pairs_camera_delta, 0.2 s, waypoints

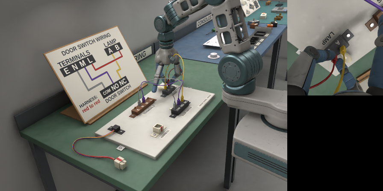R 110 -65 1244, 8 88 47, -81 -21 55, 6, tips 0 -13 157, 112 0 148, 0 12 156, -112 0 147. Base. Camera 601, -8 -88 -47

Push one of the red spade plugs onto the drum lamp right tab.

position x=+0 y=-1 z=+0 grip=-6 thumb thumb_x=+0 thumb_y=+11 thumb_z=-6 index index_x=-2 index_y=+0 index_z=+1 middle middle_x=+0 middle_y=-16 middle_z=-9 ring ring_x=+2 ring_y=+0 ring_z=+2 | base forward=+0 left=+0 turn_left=+0.0
